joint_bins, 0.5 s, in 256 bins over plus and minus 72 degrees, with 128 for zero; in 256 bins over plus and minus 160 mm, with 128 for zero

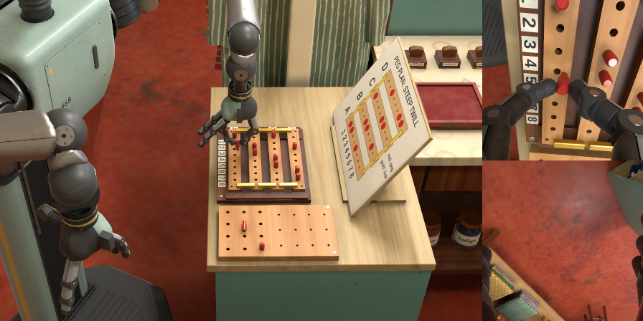R joints 158 59 -144 119 -85 30 45, 420 -381 282, 0 0 -100, 0 100 0, 126, tips 0 -75 145, 23 74 147, 0 74 147, -23 74 147. L joints 108 63 -123 131 -72 -3 2, 375 297 61, -3 -1 -100, 89 46 -3, 9, tips 0 14 145, 23 -97 134, 0 -13 147, -23 -94 136. Torso joints 773. Base. Camera 1007 -999 1300, -32 67 -67, 90 44 1

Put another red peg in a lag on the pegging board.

128 128 128 128 128 128 128 255 128 128 128 128 128 128 128 128 128 128 128 128 128 142 125 132 126 123 118 0 128 128 128 128 128 128 128 128 128 128 128 128 128 128 128 128
